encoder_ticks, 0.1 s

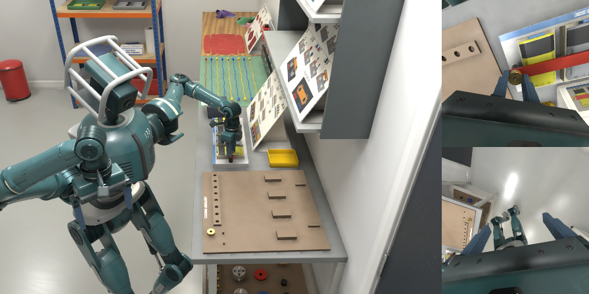R joints 151 57 -111 99 -53 115 -119, 348 -306 402, 0 0 -100, -30 -95 0, 110. L joints 89 125 -96 132 -94 85 -165, 186 479 81, 0 0 -100, -15 99 0, 27. Torso joints 391. Base. Camera 998 -727 1094, -48 67 -56, 81 59 1
3761,2701,783,3178,1444,3357,700,110,3061,3473,960,3547,977,3013,174,27,391,0,0,2048

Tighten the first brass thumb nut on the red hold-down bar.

3761,2701,783,3178,1444,3357,700,110,3060,3471,959,3546,976,3011,170,42,391,0,0,2048
